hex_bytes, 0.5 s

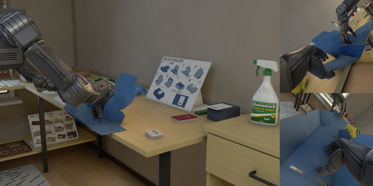R -214 463 1535, 1 100 1, -46 -1 89, 59, tips 13 3 104, 17 75 105, 3 74 105, -10 76 102, -24 77 91. L -382 406 1710, 53 85 -4, -84 53 7, 42, tips 14 -11 105, 18 -65 105, 4 -66 105, -10 -66 102, -23 -68 92. Base. Camera 478, 0 21 98, 100 0 0

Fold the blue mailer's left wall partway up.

8008008008008008004598008008008008008008008008008008008008008008008247CE7E17BF8198448817F87F27F4800800800800800800800800800800800800800800800
